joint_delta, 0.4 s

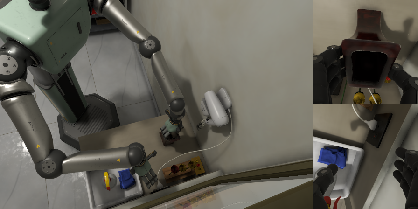R joints 64 36 -73 79 -74 -42 142, 657 -271 980, 36 -18 -92, 87 -29 40, 100, tips 0 -60 145, 23 58 147, 0 58 147, -23 58 147. L joints 78 -4 -115 33 -55 12 3, 691 13 925, 15 -13 -98, 68 74 0, 55, tips 0 40 144, 23 -33 147, 0 -34 147, -23 -34 147. Torso joints 904. Base. Camera 618 -387 2064, -7 41 -91, 88 45 14

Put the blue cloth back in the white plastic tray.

R547461478484540487359501t500499500i500500500m500500500r500501499 L486510505498537491492485t500475495i500514497m500515496r500511498 B500500500
